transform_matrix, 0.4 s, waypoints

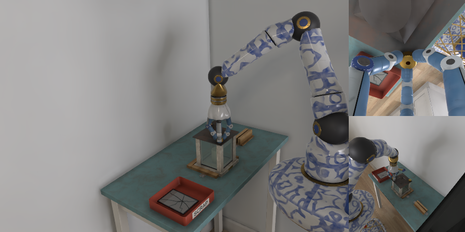R 451 46 172, 0 0 -100, -100 -4 0, 17, tips 0 -15 146, 15 9 146, -15 9 145. Base. Camera -167 1001 773, 61 -69 -40, -77 -64 -7
matrix: 0.045 -0.999 -0.001 0.451 -0.999 -0.045 0.005 0.046 -0.005 0.001 -1.000 0.172; gripper: 0.017; thumb: 0.000 -0.015 0.146; index: 0.015 0.009 0.146; middle: -0.015 0.009 0.145
base: 0.000 0.000 0.000

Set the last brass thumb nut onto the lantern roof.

matrix: 0.044 -0.999 0.000 0.450 -0.999 -0.044 0.005 0.046 -0.005 0.000 -1.000 0.168; gripper: 0.003; thumb: 0.000 -0.005 0.141; index: 0.000 0.002 0.137; middle: -0.001 0.001 0.138
